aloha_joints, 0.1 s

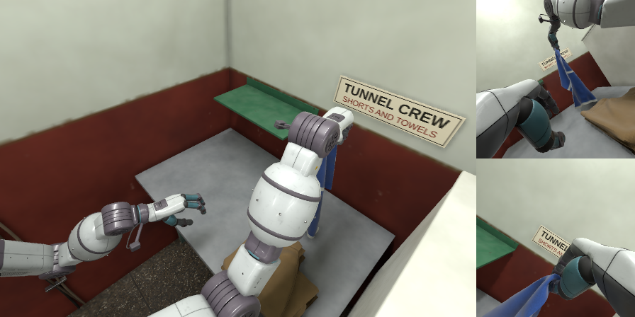R joints 91 14 -6 81 13 -80 5, 993 -295 501, 48 0 -88, 88 -4 47, 1, tips 21 45 154, 28 68 156, 6 65 154. L joints 41 16 -32 135 -2 -69 27, 643 -19 212, 56 -22 -80, -76 23 -60, 43, tips 21 -26 153, 30 -90 154, 6 -90 154. Torso joints 458. Base. Camera 364 -480 952, 55 50 -67, 68 -74 0
[0.718, 0.286, -0.554, 2.360, -0.043, -1.200, 0.464, 0.37, 0.021, -0.026, 0.153, 0.030, -0.090, 0.154, 0.006, -0.090, 0.154, 1.583, 0.252, -0.100, 1.412, 0.230, -1.393, 0.090, 0.01, 0.021, 0.045, 0.154, 0.028, 0.068, 0.156, 0.006, 0.065, 0.154, 0.458, 0.000, 0.000, 0.000]

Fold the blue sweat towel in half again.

[0.719, 0.308, -0.519, 2.370, -0.031, -1.199, 0.464, 0.36, 0.021, -0.026, 0.153, 0.030, -0.090, 0.154, 0.006, -0.090, 0.154, 1.616, 0.228, -0.114, 1.438, 0.229, -1.414, 0.098, 0.00, 0.024, 0.073, 0.143, 0.029, 0.048, 0.147, 0.007, 0.056, 0.150, 0.458, 0.000, 0.000, 0.000]
